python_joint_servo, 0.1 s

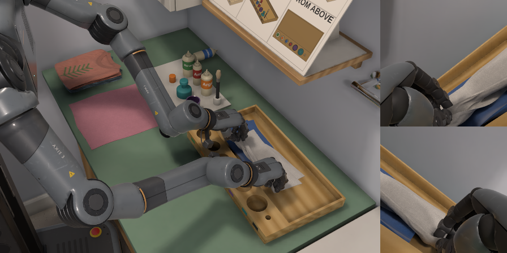R joints 20 36 -39 74 12 -21 38, 675 -247 40, 30 7 -95, 93 19 31, 0, tips 16 45 121, 24 57 124, 6 57 124, -13 51 121. L joints 60 7 -99 57 8 -66 116, 644 -67 50, 32 7 -94, -92 -20 -33, 0, tips 18 -48 120, 25 -61 125, 6 -57 125, -13 -52 121. Torso joints 742. Camera 261 -930 991, 19 70 -69, 96 -27 -1
right.servo_j([0.351, 0.631, -0.675, 1.289, 0.201, -0.361, 0.663])
right.gripper.move(0.000)
right.move_thumb(0.016, 0.045, 0.121)
right.move_index(0.024, 0.057, 0.124)
right.move_middle(0.006, 0.057, 0.124)
right.move_ring(-0.013, 0.051, 0.121)
left.servo_j([1.043, 0.121, -1.723, 0.988, 0.132, -1.158, 2.028])
left.gripper.move(0.000)
left.move_thumb(0.018, -0.048, 0.120)
left.move_index(0.025, -0.061, 0.125)
left.move_middle(0.006, -0.057, 0.125)
left.move_ring(-0.013, -0.052, 0.121)
torso.move(0.742)

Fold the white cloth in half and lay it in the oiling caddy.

right.servo_j([0.374, 0.661, -0.723, 1.294, 0.245, -0.394, 0.671])
right.move_thumb(0.022, 0.071, 0.106)
right.move_index(0.022, 0.037, 0.115)
right.move_middle(0.006, 0.046, 0.119)
left.servo_j([1.039, 0.123, -1.707, 1.003, 0.177, -1.153, 1.992])
left.move_thumb(0.022, -0.072, 0.106)
left.move_index(0.023, -0.040, 0.116)
left.move_middle(0.006, -0.045, 0.119)
